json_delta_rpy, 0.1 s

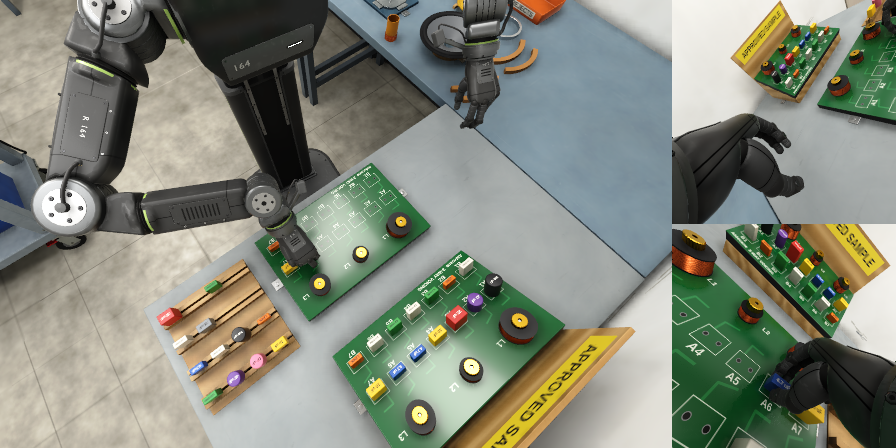R 462 -117 18, 0 0 -100, 99 15 0, 7, tips 13 27 104, 22 47 105, 7 47 104, -9 36 47, -18 35 43. L 381 327 153, 0 0 -100, -97 25 0, 39, tips 12 -14 105, 20 -65 106, 5 -65 105, -8 -33 56, -18 -32 50. Base. Camera 658 -136 702, -32 15 -94, 48 88 -2

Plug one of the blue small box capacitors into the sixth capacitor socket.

{"right": {"position": {"x": 0.1, "y": -0.1, "z": -0.6}, "grip": 0.00}}
